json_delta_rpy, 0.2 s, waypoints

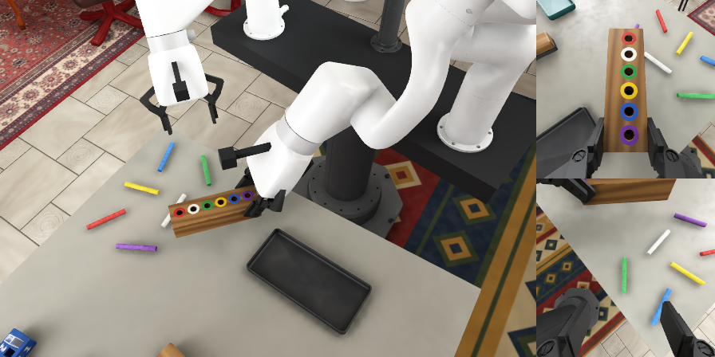R 540 -75 99, 27 44 -86, 86 -52 0, 85. L 587 145 96, 51 -27 -82, -50 -86 -2, 49. Camera 850 477 747, -39 -42 -82, -68 73 -6

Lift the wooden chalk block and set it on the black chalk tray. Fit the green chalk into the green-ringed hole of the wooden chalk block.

{"right": {"position": {"x": 2.8, "y": 8.1, "z": -17.0}, "rotation": {"roll": 0.0, "pitch": 0.0, "yaw": -0.5}, "grip": 0.51}, "left": {"position": {"x": 0.2, "y": 0.0, "z": 0.7}, "rotation": {"roll": -0.1, "pitch": -0.2, "yaw": 0.0}, "grip": 0.44}}
